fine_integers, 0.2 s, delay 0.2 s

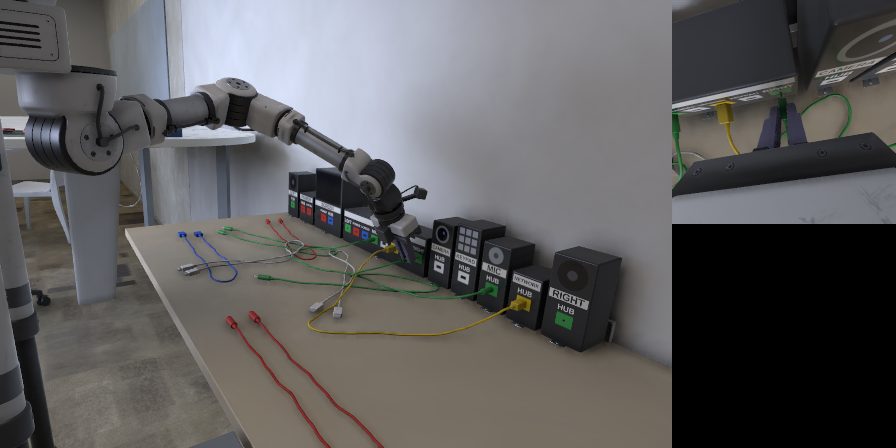R 889 -88 55, 51 1 -86, 1 -100 0, 10. Base. Camera 212 -796 380, 53 81 -25, 84 -54 4
88903,-8813,5520,-30225,-184,-8310,1043,0,0,0

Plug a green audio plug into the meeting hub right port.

90061,-8772,5539,-30234,-196,-8283,0,8,0,0
